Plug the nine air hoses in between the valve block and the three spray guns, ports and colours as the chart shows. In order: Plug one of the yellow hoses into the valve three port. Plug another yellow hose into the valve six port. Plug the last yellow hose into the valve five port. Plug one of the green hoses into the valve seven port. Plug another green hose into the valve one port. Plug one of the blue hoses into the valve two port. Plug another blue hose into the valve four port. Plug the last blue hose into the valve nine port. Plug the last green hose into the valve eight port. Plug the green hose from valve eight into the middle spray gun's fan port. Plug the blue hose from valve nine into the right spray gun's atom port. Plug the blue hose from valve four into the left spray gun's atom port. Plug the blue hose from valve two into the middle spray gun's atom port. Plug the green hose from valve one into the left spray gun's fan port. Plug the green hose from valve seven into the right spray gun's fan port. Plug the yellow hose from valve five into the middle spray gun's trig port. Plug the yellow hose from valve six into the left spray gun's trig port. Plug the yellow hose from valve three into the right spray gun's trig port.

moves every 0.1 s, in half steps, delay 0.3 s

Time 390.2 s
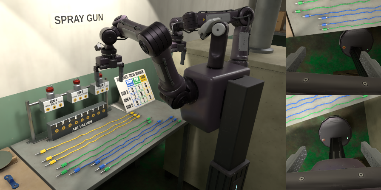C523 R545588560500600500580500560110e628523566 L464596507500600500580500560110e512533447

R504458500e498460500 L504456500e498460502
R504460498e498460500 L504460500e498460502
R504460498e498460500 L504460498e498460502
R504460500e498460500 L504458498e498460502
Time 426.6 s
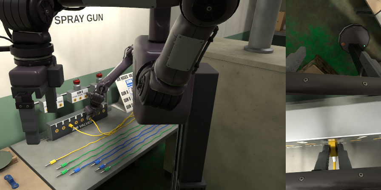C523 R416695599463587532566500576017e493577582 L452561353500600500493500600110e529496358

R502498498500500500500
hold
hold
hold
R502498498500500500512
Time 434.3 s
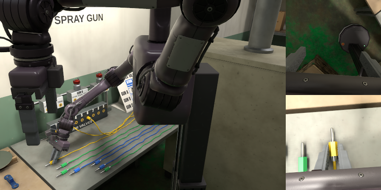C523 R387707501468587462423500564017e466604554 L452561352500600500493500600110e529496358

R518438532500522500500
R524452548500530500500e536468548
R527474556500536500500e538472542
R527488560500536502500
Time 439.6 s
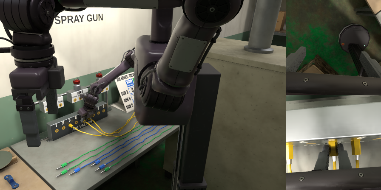C523 R408694590464588532565499576017e491584579 L453561351500600500493500600110e528496358

R502498500
R506498496
hold
hold
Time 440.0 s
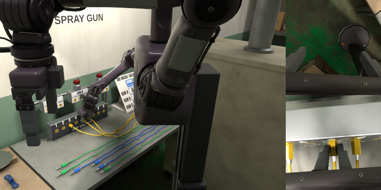C523 R408694590463587532565499576017e491583579 L453561352500600500493500600110e528496358

hold
hold
R506496496500500500512
hold
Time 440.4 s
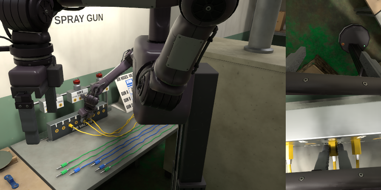C523 R408695590462587533565500576017e491583580 L452561353500600500493500600110e528496358

hold
R506498496
hold
hold
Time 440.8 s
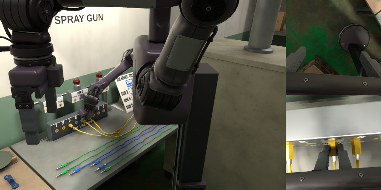C523 R408695590462587532565500576017e492583580 L452561353500600500493500600110e529496358

R506490496
R514482490
R524468478
R534454466500498500500
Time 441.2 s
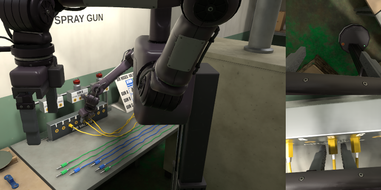C523 R409694590462587533565500576029e492583580 L453561352500600500493500600110e529496358

R534454452500488500500
R521468436500476500500
R509484430500468500500
R497494434500466500500
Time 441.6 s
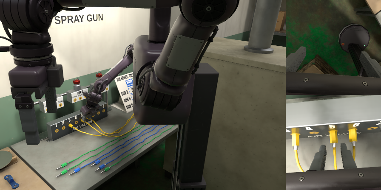C523 R414687584461587532564500577029e495576582 L452561353500600500493500600110e528496358

R493502434500464500500
R493504436500464500500
R495502436500464500500
R495500436500464500500
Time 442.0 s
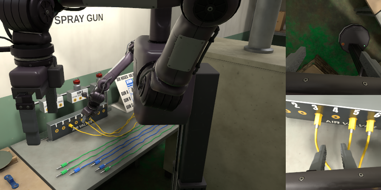C523 R416684571456587524547500588029e496571584 L452561352500600500493500600110e528496358

R495502434498464502500
R495502436498464502500
R497502436500464500500
R495502436500464500500
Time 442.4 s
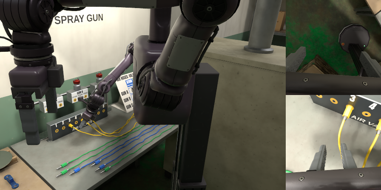C523 R414685556451587509518500598029e496573583 L452561352500600500493500600110e528496358

R495502436500464500500
R497502436500466500500
R497502436500466500500
R497502436500464500500
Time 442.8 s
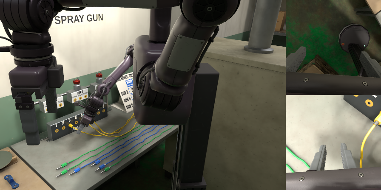C523 R412686542450586495490500599029e495576582 L452561352500600500493500600110e528496358

R497502438500464500500e480520488
R497502438500464500500
R497500438500464500500
R499502436500464500500
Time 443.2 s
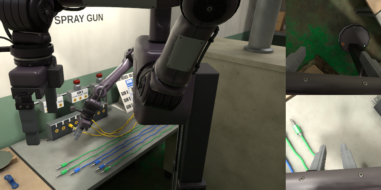C523 R411686528453587482464500593029e493581580 L452561352500600500493500600110e528496358

R499504436500466500500
R499506438500466500500
R495518442500470500500
R490538452500478500500
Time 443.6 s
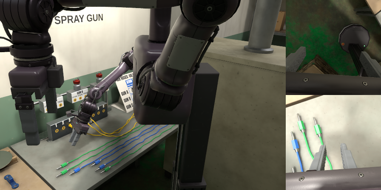C523 R410687514460587470440500580029e488586577 L452561352500600500493500600110e528496358

R490546466498486500500
R494538480
R498524492
hold
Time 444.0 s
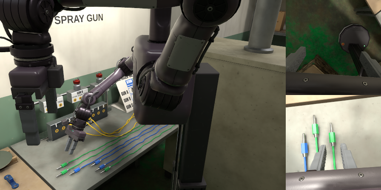C523 R409692503466587463426500567029e482594571 L452561352500600500493500600110e528496358

hold
R502498500
hold
hold
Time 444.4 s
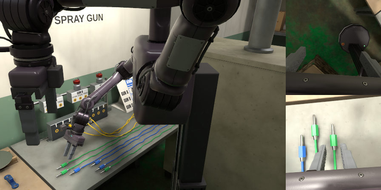C523 R407698500467586461424500565029e480598568 L452561352500600500493500600110e529496358

hold
R500498498
hold
hold
hold
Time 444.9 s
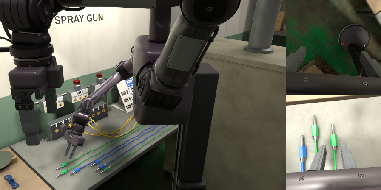C523 R407698500467586461424500565029e480598568 L452561352500600500493500600110e528496358

R498510496502500500500
R494524492
R490532486
R488534484
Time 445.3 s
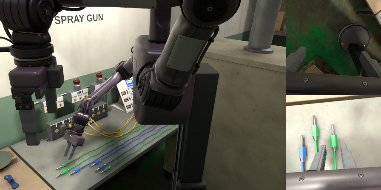C523 R407698500467586462424500565029e480598568 L452561352500600500493500600110e529496358

R490530486
R494522490
R498510496
R502502500
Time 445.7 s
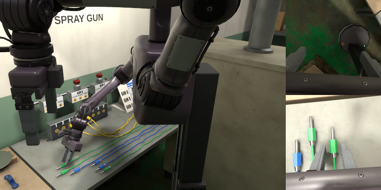C523 R404705497468587462424500565029e478603563 L452561352500600500493500600110e528496358

hold
R502500502502500500472
hold
hold
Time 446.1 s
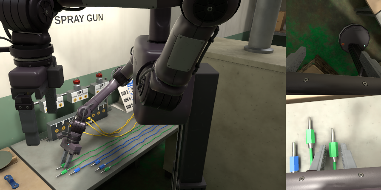C523 R404708496467587462424500565029e477605560 L452561352500600500493500600110e529496358

hold
hold
hold
R502498500
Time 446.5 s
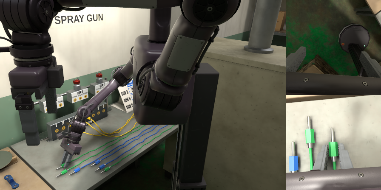C523 R404708496468587463424499565017e476605560 L452561352500600500493500600110e529496358

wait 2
R502480500498502500500
R504460504498504500500e500480520
R508440512500510500500
R514428522500516500500
R520438546500526500500
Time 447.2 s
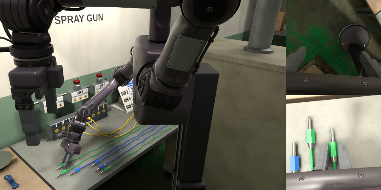C523 R404706496467587463425500566017e477604561 L452561352500600500493500600110e529496358

R525458568500534500500
R529480582500536500500
R529492586500538500500
R527494586500538500500
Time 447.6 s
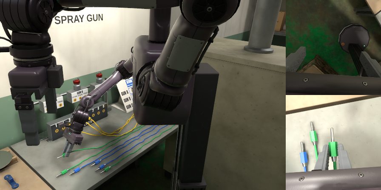C523 R406693501463587467434500575017e482596570 L452561352500600500493500600110e529496358

R529494586500538500500
R529496588500538500500
R529496586500538500500
R531494586500538500500
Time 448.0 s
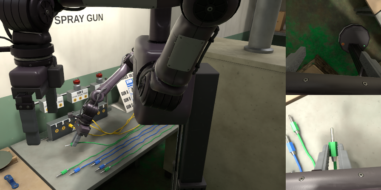C523 R412690520455587479457500591017e490587578 L452561352500600500493500600110e528496358

R531494588502538500500
R531494586502538500500
R531494584500538500500
R531494586500538502500
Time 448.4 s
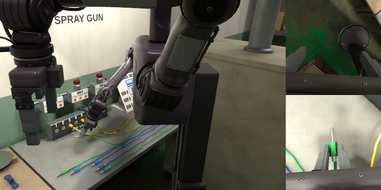C523 R418689539451587493486500599017e496577582 L452561352500600500493500600110e528496358

R531494588500538502500
R533494586500538500500
R533494586500536498500
R535496586502536500500
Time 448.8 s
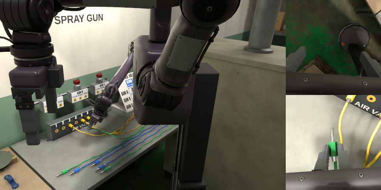C523 R425688558451587507515500599017e499568584 L452561352500600500493500600110e528496358

R533496586502538500500
R529498586500538500500
R523504584500534500500
R505520570500524500500
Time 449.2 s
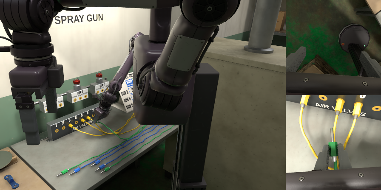C523 R432687577455587521542500591017e499562585 L452561352500600500493500600110e528496358

R487534556500514500500
R478534536500508500500
R482524520
R490510508
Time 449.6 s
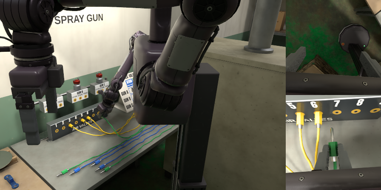C523 R436689595461587531563500578017e499561585 L452561352500600500493500600110e528496358

hold
hold
hold
R502498498
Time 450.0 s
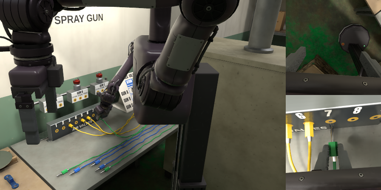C523 R432695601463587532566500575017e499569584 L452561353500600500493500600110e528496358

hold
R500498500
R496498502
R492498504
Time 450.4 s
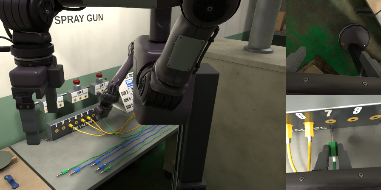C523 R432695601463587532566500575017e499569584 L452561352500600500493500600110e528496358

R492498504502498500500
R492498506
R492496508
R490496508
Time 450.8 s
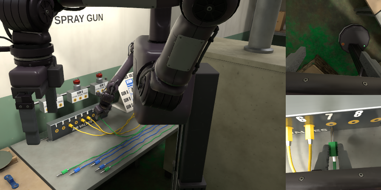C523 R431695602463587533566500575017e499570584 L452561353500600500493500600110e528496358

R490498508
R486498512500500502500
R486498512
R482498514
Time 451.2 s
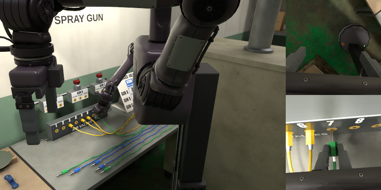C523 R428695604463587533565499576017e498571584 L452561353500600500493500600110e528496358

R476498520
R476498520
R472498524
R468498528
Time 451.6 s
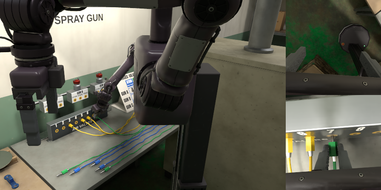C523 R426695606463587532565500576017e498573583 L453561352500600500493500600110e528496358

R470498526
R472498524
hold
R482498516
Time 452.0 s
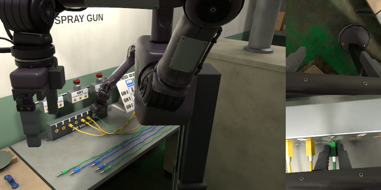C523 R424695607464588531565499576017e497576583 L453561351500600500493500600110e528496358

R490498510
R496496504
R504496496
R506496494
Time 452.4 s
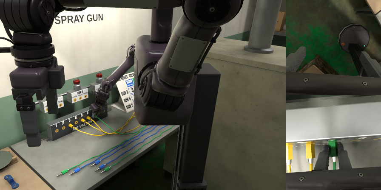C523 R423695608464588531565499576017e497576582 L453561352500600500493500600110e528496358

hold
R506496494
hold
hold
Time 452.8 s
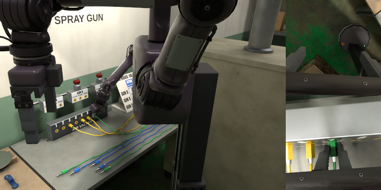C523 R423695608463587532565500576017e497574583 L452561353500600500493500600110e528496358

R504496498500500500500
hold
hold
hold
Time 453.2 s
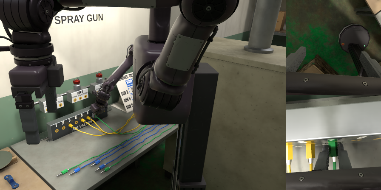C523 R423695608463587532565500576017e497574583 L452561353500600500493500600110e528496358

R502498498500500500500
hold
hold
hold
hold
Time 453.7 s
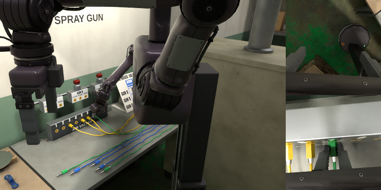C523 R423695608463587532565500576017e497574583 L452561353500600500493500600110e528496358

hold
hold
hold
R502498498500500500512
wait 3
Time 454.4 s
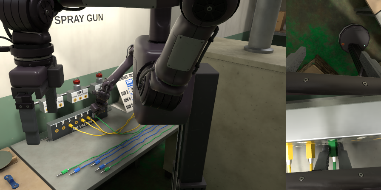C523 R423695608463587531565500576017e497575583 L452561353500600500493500600110e528496358

R502496498
R512486490502500502500
R524472480504500504500
R536458464502498502500
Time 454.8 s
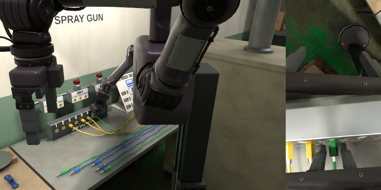C523 R423695608463588531565500576029e497575583 L452561353500600500493500600110e528496358

R538450450500494500500
R523460430500482500500
R505478410500470500500
R491492402500464500500
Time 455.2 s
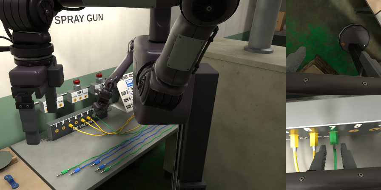C523 R428690603462587532565500576029e499567584 L452561353500600500493500600110e528496358

R487500404500462500500
R485502404500462500500
R485502404500462500500
R485500404500462502500
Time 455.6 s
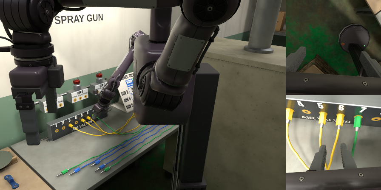C523 R429684583456587523545500589029e499560585 L452561352500600500493500600110e528496358

R485500404500462502500
R485502404500462500500
R487502404500462500500
R487502404498462500500
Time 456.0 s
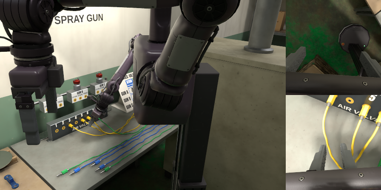C523 R425685562451587509518499598029e499564585 L452561352500600500493500600110e528496358

R487502406498462500500
R487500404500462500500
R489500404500462500500
R489502404500462500500
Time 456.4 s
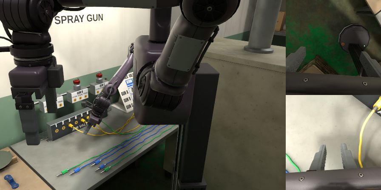C523 R422686541450587495489500599029e498572584 L452561352500600500493500600110e528496358

R489502406500462500500
R489502406500462500500
R489502406500464500500e468546472
R491504406500464500500
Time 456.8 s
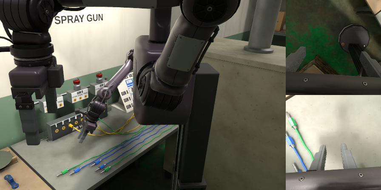C523 R419687520454587481461500592029e495582581 L452561352500600500493500600110e528496358

R489508408500464500500
R487526420498470500500
R485542440498480500500
R490544464500490500500
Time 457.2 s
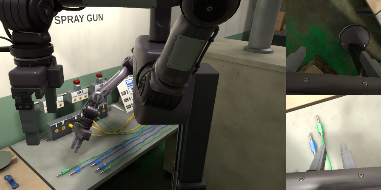C523 R416688499461587469436499577029e489593575 L452561352500600500493500600110e528496358

R492534482
R498520494500500500500
hold
hold
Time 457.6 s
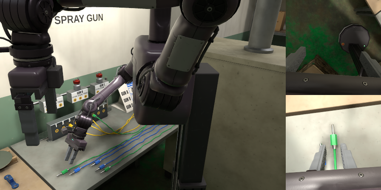C523 R412696488466586463427500568029e483603566 L452561352500600500493500600110e528496358

R502498502
hold
hold
R496510496
R492522492
